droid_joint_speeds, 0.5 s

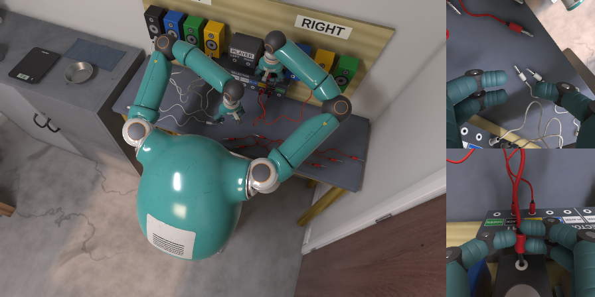R joints 127 62 -66 99 105 -103 -22, 495 -125 1104, 18 0 -98, -2 100 0, 5, tips 0 -13 129, 12 7 131, -12 11 131. L joints 136 36 -74 118 111 -94 66, 318 -15 1010, 13 14 -98, -71 71 0, 27, tips 0 22 130, 12 -21 130, -12 -21 130. Torso joints 407. Base. Camera -293 -224 1978, 43 16 -89, 36 -93 1

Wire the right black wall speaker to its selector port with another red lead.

[-0.01, -0.02, -0.01, -0.06, -0.03, 0.00, -0.04, 1.00, 0.000, 0.000, 0.000, 0.000, 0.000, 0.000, 0.000, 0.000, 0.000, 0.00, 0.00, 0.00, 0.00, 0.00, 0.00, 0.00, 0.79, 0.000, 0.000, 0.000, 0.000, 0.000, 0.000, 0.000, 0.000, 0.000, 0.000, 0.000, 0.000, 0.000]
